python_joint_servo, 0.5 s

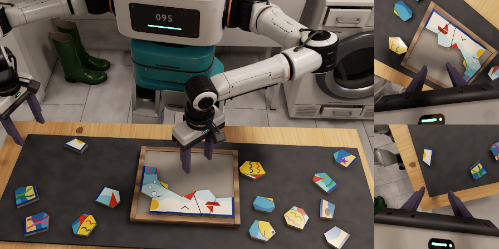R joints 85 59 -70 99 -90 105 -36, 461 -330 84, 0 0 -100, 97 -25 0, 77. L joints 108 36 -103 99 -77 85 108, 469 157 71, 1 -1 -100, 74 -67 1, 63. Torso joints 355. Base. Camera 1047 241 916, -63 -12 -76, -19 98 0
right.servo_j([1.475, 1.034, -1.227, 1.727, -1.576, 1.835, -0.637])
right.gripper.move(0.077)
left.servo_j([1.881, 0.631, -1.805, 1.723, -1.337, 1.479, 1.893])
left.gripper.move(0.063)
torso.move(0.355)
base.move(0.000, 0.000, 0.000)

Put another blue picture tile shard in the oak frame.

right.servo_j([1.474, 1.034, -1.228, 1.727, -1.577, 1.834, -0.637])
left.servo_j([1.947, 0.990, -1.896, 1.893, -1.385, 1.504, 2.234])
